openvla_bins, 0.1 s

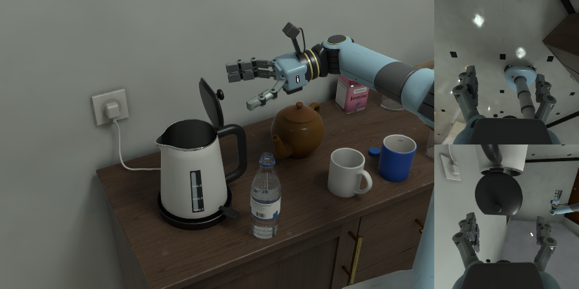R 41 -114 1056, -94 33 -11, 30 60 -74, 104. L -425 353 545, 3 80 59, 45 -54 71, 104. Camera 849, -3 -80 -59

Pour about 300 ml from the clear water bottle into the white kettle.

130 128 122 136 124 116 255 128 128 128 128 128 128 255
